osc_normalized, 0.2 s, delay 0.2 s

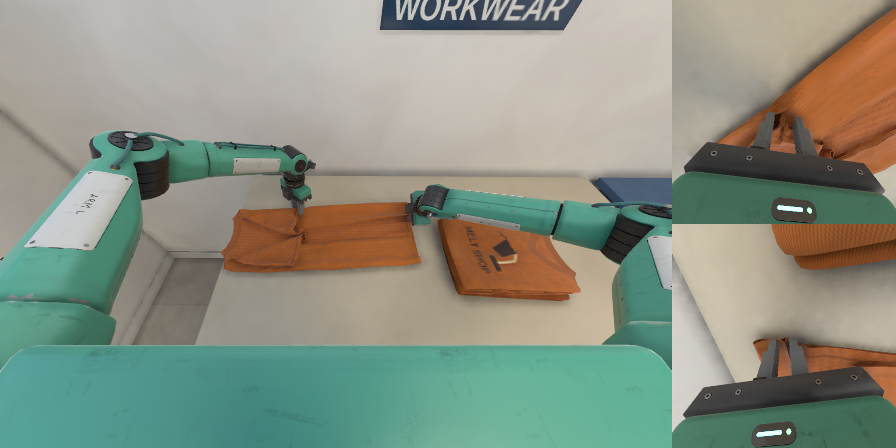R 667 -279 24, 49 0 -87, -87 0 -49, 16. L 681 141 36, -7 5 -100, -70 -72 2, 28. Base. Head 0 53. Camera 131 -1 669, 60 0 -80, 0 -100 0

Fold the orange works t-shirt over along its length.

[-0.040, -0.004, 0.060, 0.000, 0.000, 0.000, 0.66, 0.006, -0.002, 0.074, 0.000, 0.000, 0.000, 0.49, 0.000, 0.000, 0.000, 0.000, 0.000]
